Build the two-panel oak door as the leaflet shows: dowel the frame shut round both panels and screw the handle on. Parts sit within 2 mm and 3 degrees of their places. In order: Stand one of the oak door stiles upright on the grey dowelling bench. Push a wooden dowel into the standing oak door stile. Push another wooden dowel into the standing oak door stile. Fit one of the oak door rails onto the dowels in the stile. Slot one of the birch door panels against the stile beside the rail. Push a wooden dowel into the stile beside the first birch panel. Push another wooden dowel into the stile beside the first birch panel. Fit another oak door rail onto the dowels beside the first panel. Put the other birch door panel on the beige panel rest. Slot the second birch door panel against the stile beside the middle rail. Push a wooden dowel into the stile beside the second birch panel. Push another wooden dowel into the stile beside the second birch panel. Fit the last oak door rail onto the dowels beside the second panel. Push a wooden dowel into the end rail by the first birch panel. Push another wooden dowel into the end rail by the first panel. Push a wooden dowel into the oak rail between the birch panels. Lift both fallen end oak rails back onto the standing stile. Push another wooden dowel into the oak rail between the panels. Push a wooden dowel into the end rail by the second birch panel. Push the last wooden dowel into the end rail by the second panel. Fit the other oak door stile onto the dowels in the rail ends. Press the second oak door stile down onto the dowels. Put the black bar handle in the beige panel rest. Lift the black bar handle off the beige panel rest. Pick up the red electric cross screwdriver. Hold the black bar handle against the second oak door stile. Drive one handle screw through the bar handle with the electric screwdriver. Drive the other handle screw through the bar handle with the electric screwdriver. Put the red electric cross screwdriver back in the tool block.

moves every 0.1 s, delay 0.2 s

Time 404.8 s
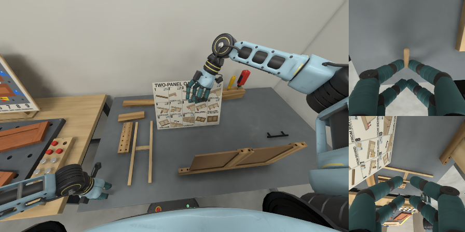C551 R523588345460590484536500407007t519488629i519512628m481510628r481490628e598541298 L423654267500600494600500497003t518509631i519489631m481494631r481506631e375557229

L538483544508522498500e510511544
L540479540508522498500e510507541
L541475537508523497500
L541472533508523497500
Ri500501500r500499500 L541471531507524496500
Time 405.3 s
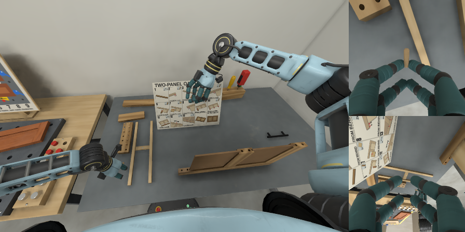C551 R523588346460590484537500407013t519485631i519514631m481514631r481486631e597541298 L438648287502600504595500467003t518509631i519489631m481494631r481506631e378563247

L541471532507524495500
L540473534507524495500
L540476537507524494500
R498500498 L539478539506524494500
R489506494 L538479541505523494500
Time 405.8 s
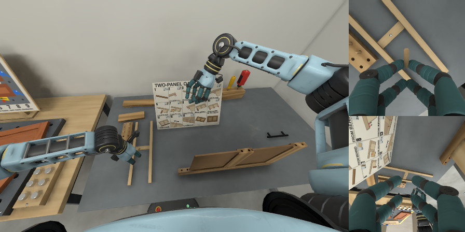C551 R523588346460590484537500407015t519484631i519515631m481515631r481484631e597541298 L457635303511599513575500434003t518509631i519489631m481494631r481506631e385564264

R477512489 L538480541505523493500
R468517485 L537479540506522492500m500505498r500495498
R465518484 L536479538507520489500t500495498i500508497m500506498r500494498e519497522
R464518484 L533478532509516483500i500509496m500507497r500493497
R466517485e484503508 L530477526511512477500
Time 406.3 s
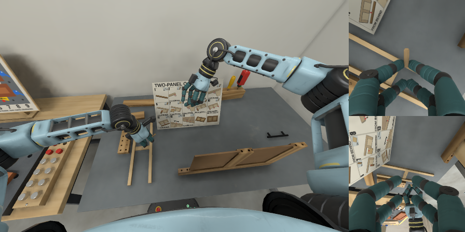C551 R517592343460590483537499407015t519484631i519516631m481515631r481484631e595542299 L472628319523596513552499414003t518509631i519489631m481494631r481506631e393564274

R475512488500500501500 L526475518514507469500
L523475512516503464500
L522476509516500460500
L520478508515499461500
L513485506511498472500
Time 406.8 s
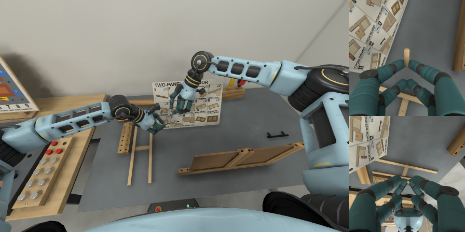C551 R505598338460590483537499407015t519484631i519516631m481515631r481484631e590543302 L487617330556580521536499407003t518509631i519490631m481494631r481506631e393566274

hold
hold
Li499507498m500505498r500495498
L500500498500500499500t500496498i499506498m500504498r500496498
hold
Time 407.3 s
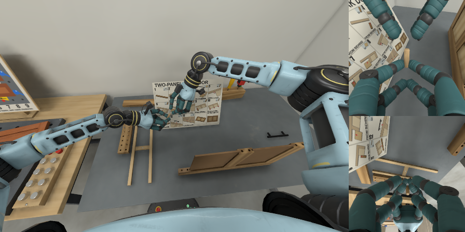C551 R505598338459590483537500407015t519484631i519516631m481515631r481484631e590543302 L492611333580551531537499407003t518509631i519490631m481494631r481506631e390572267

hold
Lt500496499
R498501498501500499500 L501499499
R495505495502501498500
R493508494
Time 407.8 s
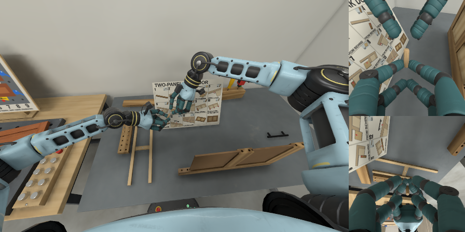C551 R505598338459590483537500407015t519484631i519516631m481515631r481484631e590543302 L492611332580551531537499407003t518509631i519489632m481494631r481506631e390573266

R493509494501501498500
R495509496
R496509497
R497507498
hold
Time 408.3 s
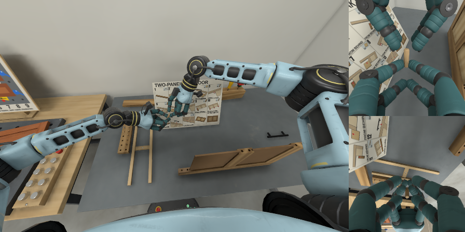C551 R503601337462591485536500407015t519484631i519516631m481515631r481484631e588544303 L492611333580551531537499407003t518509631i519489632m481494631r481506631e390573267

hold
hold
hold
R501500498
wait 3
R500500499t500506500i500495500m500495500r500505500
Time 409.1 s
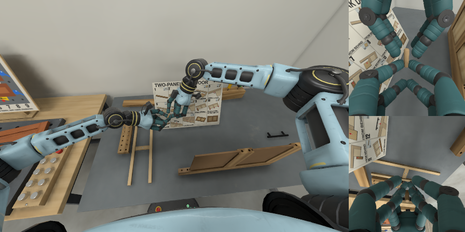C551 R502603336462591485536500407015t519484631i519516631m481515631r481484631e587544303 L492611333580551531537499407003t518509631i519489632m481494631r481506631e390573267

hold
Rt500506500i500495500m500494500r500505500
Rt500506500i500495500m500494500r500506500
Rt500506500i500495500m500499500r500506500
Ri500495500r500501500
Rt500502499i500498499m500495498r500504498
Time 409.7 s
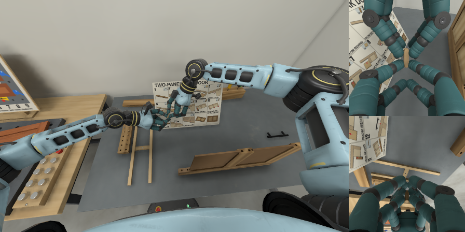C551 R502603337462591485536500407002t519492632i519510631m481510632r481489632e587544303 L492611333580551531537499407003t518509631i519489632m481494631r481506631e390573267

Rt500504497i500493496m500489496r500509496
Rt500503498i500495497m500491497r500507497
Ri500496498
hold
hold
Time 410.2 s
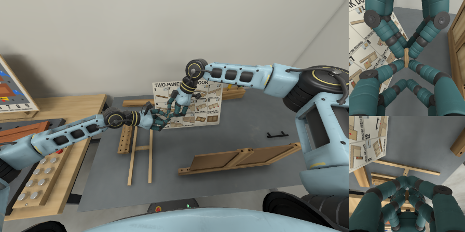C551 R502603337462591485536500407000t519495631i519507631m481510632r481490632e587544303 L492611333580551531537499407003t518509631i519489632m481494631r481506631e390573267

Lt500498499i499504499m500502499r500498499
Lt500501500i500501500m500499500r500499500
Lt500502500i500498500m500498500r500502500
Lt500504500i500496500m500496500r500504500
Lt500510500i500490499m500490500r500511500
Lt500508500i500492499m500490500
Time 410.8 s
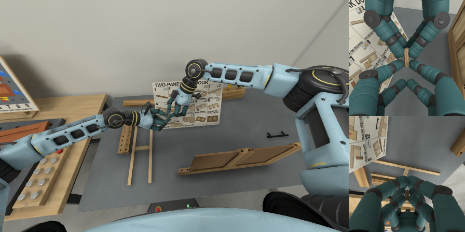C551 R502603337462591485536500407000t519495631i519508631m481510632r481490632e587544303 L492611333580551531537499407007t518511631i519488632m481492631r481507631e390573267

Rt500502499 Li500496499r500508500
hold
Ri500497498 Li500501500
hold
hold
hold
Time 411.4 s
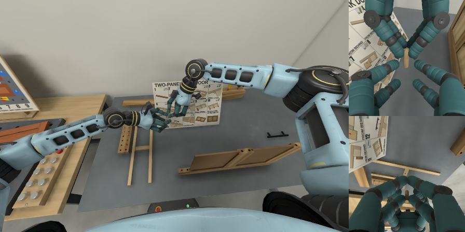C551 R502603337462591485536500407000t519495631i519508630m481510632r481490632e587544303 L492611333580551531537499407022t518519631i519481631m481481631r481518631e390573267

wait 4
L499502498
L497507498
L495511497
L495513497
L488507494
L477495489
L466484485
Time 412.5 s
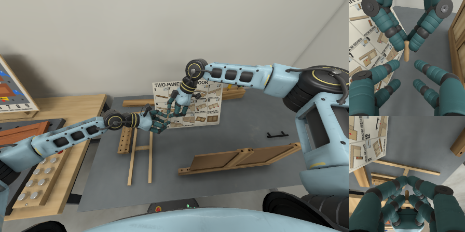C551 R502603337462591485536500407000t519495631i519508630m481510632r481490632e587544303 L491614332580551531537499407022t518519631i519481631m481481631r481519631e389574265

L461477482
L466480485
L480487490
hold
hold
